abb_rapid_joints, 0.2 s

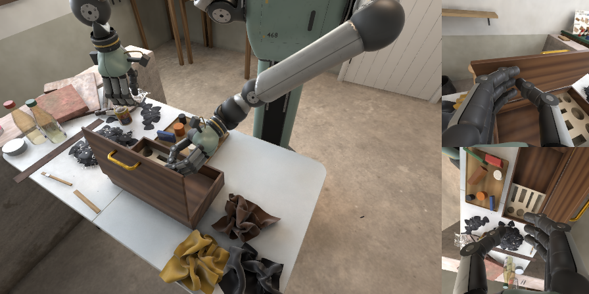R joints 150 49 -146 96 -84 36 115, 494 -424 340, -4 2 -100, 100 8 -4, 30, tips 0 -25 145, 23 23 147, 0 23 147, -23 23 147. L joints 104 -9 -126 87 -10 -46 -133, 646 -260 238, 77 -57 -31, -59 -81 0, 0, tips 0 8 145, 23 -2 145, 0 -6 147, -23 -2 146. Torso joints 683. Base. Camera 978 -32 729, -65 -18 -74, -22 97 -4
T_ROB_R: MoveAbsJ [149.6,49.1,-146.0,95.6,-84.0,35.5,115.1], vmax, fine, tool0;
T_ROB_R: g_MoveTo 30.4;
T_ROB_R: Set_thumb [0.0,-25.0,144.5];
T_ROB_R: Set_index [23.0,23.1,146.9];
T_ROB_R: Set_middle [0.0,23.0,146.8];
T_ROB_R: Set_ring [-23.0,23.0,146.6];
T_ROB_L: MoveAbsJ [103.9,-8.8,-126.1,86.9,-9.6,-45.6,-133.1], vmax, fine, tool0;
T_ROB_L: g_MoveTo 0.0;
T_ROB_L: Set_thumb [0.0,8.3,144.8];
T_ROB_L: Set_index [23.0,-2.1,145.5];
T_ROB_L: Set_middle [0.0,-6.1,147.5];
T_ROB_L: Set_ring [-23.0,-1.9,145.9];
Set_torso [683.4];
Set_base [0.0,0.0,0.0];

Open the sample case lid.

T_ROB_R: MoveAbsJ [149.6,49.0,-146.0,95.5,-84.0,35.6,115.0], vmax, fine, tool0;
T_ROB_R: g_MoveTo 29.7;
T_ROB_R: Set_thumb [0.0,-25.0,144.4];
T_ROB_R: Set_index [23.0,23.8,146.4];
T_ROB_R: Set_middle [0.0,23.8,146.2];
T_ROB_R: Set_ring [-23.0,22.6,146.8];
T_ROB_L: MoveAbsJ [102.5,-8.1,-124.8,85.3,-9.1,-44.6,-135.6], vmax, fine, tool0;
T_ROB_L: Set_thumb [0.0,6.4,143.9];
T_ROB_L: Set_index [23.0,-1.8,146.0];
T_ROB_L: Set_middle [0.0,-2.8,145.7];
T_ROB_L: Set_ring [-23.0,-1.8,146.0];
